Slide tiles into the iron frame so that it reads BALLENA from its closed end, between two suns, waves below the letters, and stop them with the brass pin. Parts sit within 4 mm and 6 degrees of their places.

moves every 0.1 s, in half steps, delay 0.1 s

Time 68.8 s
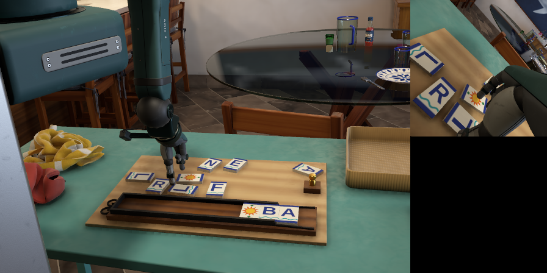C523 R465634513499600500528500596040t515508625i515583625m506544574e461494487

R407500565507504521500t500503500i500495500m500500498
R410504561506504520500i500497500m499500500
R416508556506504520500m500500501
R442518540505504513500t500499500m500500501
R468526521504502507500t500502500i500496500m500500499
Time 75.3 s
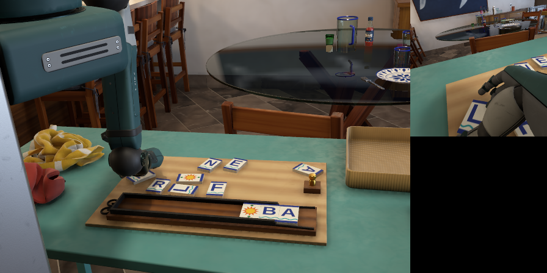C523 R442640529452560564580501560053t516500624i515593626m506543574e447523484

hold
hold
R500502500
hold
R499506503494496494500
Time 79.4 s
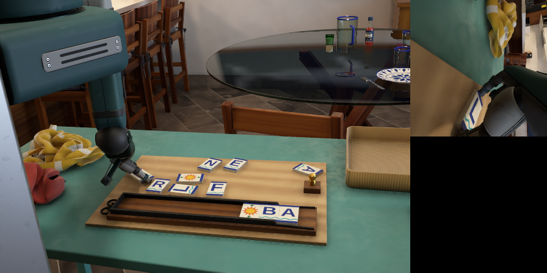C523 R442644530547581537438500578046t515505624i515589625m506544567e438512488

Rt501492500i500507500m500500505
Ri500506500m500500506
Rt502495500i501503500
Ri501501501
R500498500t501499500i500497500m500500501
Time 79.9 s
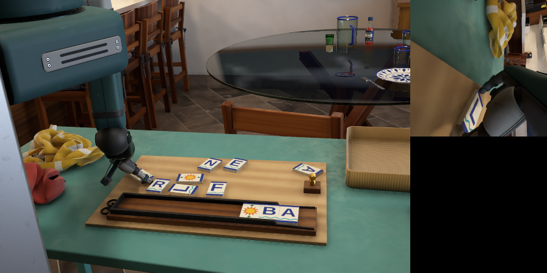C523 R441645530546581537438500578059t515496624i515597625m506543573e438512488

R500486500t501503501i500496501
R500474500498502501500t500506501i500493501m500500498
R501474502497506506500t500506501m500500497
R500480500493508508500t500501500i500501500m500500501
R501488502t500501500i500500499m500500501
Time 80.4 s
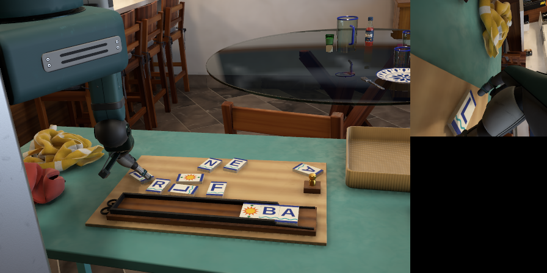C523 R441640530545583533440500580051t516501625i515591626m506543572e438506489

R501496502499502503500t500501500i500499500m500500499
Rm500500497
Rt500499499i500503499m500500502
R500502500498500501500i500503499m500500503
R504512503496504505500
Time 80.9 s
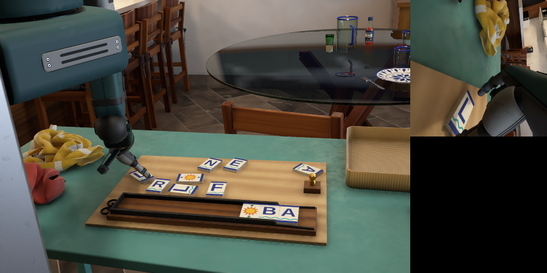C523 R441640530544584532441500581052t516501625i515593625m506543573e438505489

R506522506495508507500
R505524504496506505500
R501518502
R500510500
hold
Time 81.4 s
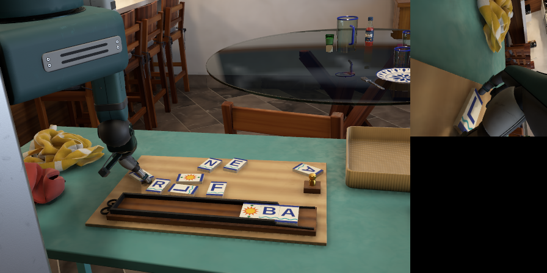C523 R442644530542586528445500583054t516500624i515593625m506543574e438509488

Rt499507500i500493500
Rt500504501i500497501
Rt500507501i500493501m500500498
Rt501506500i501494500m500500497
Ri501494500m500500497
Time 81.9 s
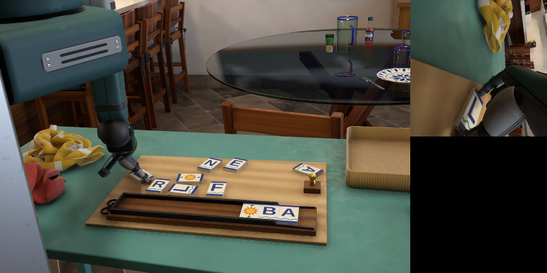C523 R442644531542586528444500583046t515505625i515588625m506544572e438509488

Rm500500497
R500498500t500505500i500495500m500500497
R502480499m500500497
R507462496500502500500i501494500
R526450484502506499500
R548452468502510499500
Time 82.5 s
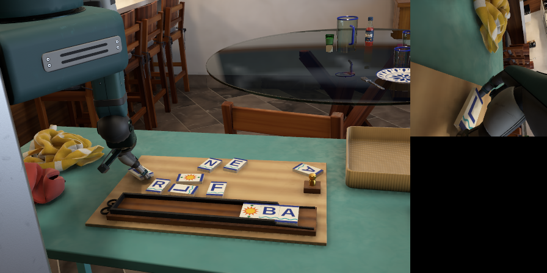C523 R443639530543586528445500584045t515506624i515587625m506544568e440502489

R571468455501514497500
R585488446503518496500
R590500443502520495500
R592502443502520495500
R591500441502522495500
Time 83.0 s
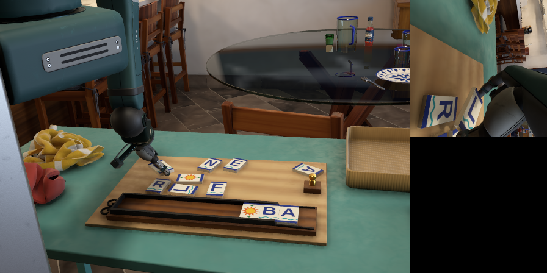C523 R465634515549584522460500592045t515506624i516587625m506544568e455499488

R593500440502522495500
R594500442502524495500
R594500442502524495500
R594500442500524496500t501506500i499496500m500500499
R594500442500526496500
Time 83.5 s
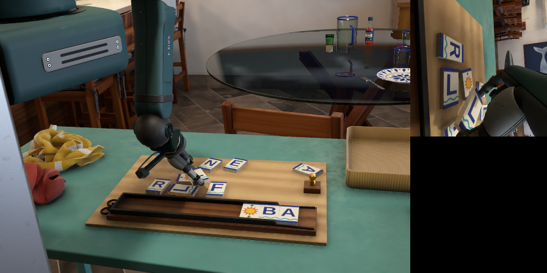C523 R486634501555582513478500597045t515506624i516587625m506544568e475501481

R593500440500526496500
R593500440501524493500
R594500442501524493500
R594500442500526496500
R591498441500524496500
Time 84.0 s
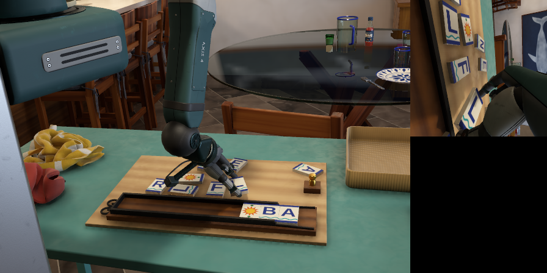C523 R510634486560580500501500600045t516506624i515587625m506543567e493503469

R591498441499524494500
R591500441499524494500
R591500441499522494500
R589500442497522495500
R581502448498518496500
